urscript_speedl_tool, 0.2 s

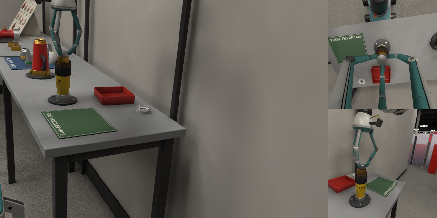R -335 243 1195, 0 100 0, 10 0 99, 28, tips 0 -21 199, 18 10 199, -17 10 199. Base. Camera 1189, 3 33 94, 99 -10 0

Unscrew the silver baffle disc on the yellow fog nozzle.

speedl(in_tool([0.001, 0.000, 0.004, 0.00, 0.00, -0.16]), a=5)
rq_move(217)
set_thumb([0.000, -0.046, 0.011])
set_index([0.041, 0.035, 0.015])
set_middle([-0.041, 0.040, 0.015])
set_base([0.000, 0.000, 0.00])
